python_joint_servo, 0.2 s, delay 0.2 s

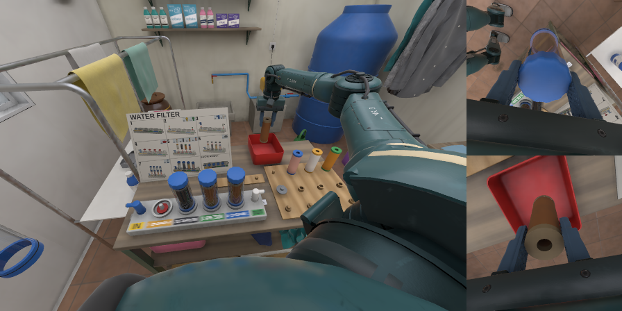R joints 97 57 -106 50 -80 85 -152, 532 -533 193, 1 1 -100, 57 82 1, 39. L joints 125 52 -98 109 -64 101 151, 392 224 378, 0 0 -100, 100 6 0, 57. Torso joints 470. Base. Head -35 42. Camera 98 -47 564, 61 -42 -67, -57 -82 0
right.servo_j([1.698, 0.988, -1.845, 0.880, -1.402, 1.479, -2.662])
right.gripper.move(0.039)
left.servo_j([2.173, 0.910, -1.717, 1.900, -1.110, 1.767, 2.635])
left.gripper.move(0.057)
torso.move(0.470)
base.move(0.000, 0.000, 0.000)
head.move(-0.603, 0.733)

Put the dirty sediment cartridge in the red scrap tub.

right.servo_j([1.643, 1.010, -1.844, 0.890, -1.403, 1.416, -2.674])
right.gripper.move(0.030)
left.servo_j([2.174, 0.909, -1.716, 1.899, -1.109, 1.768, 2.635])
left.gripper.move(0.047)
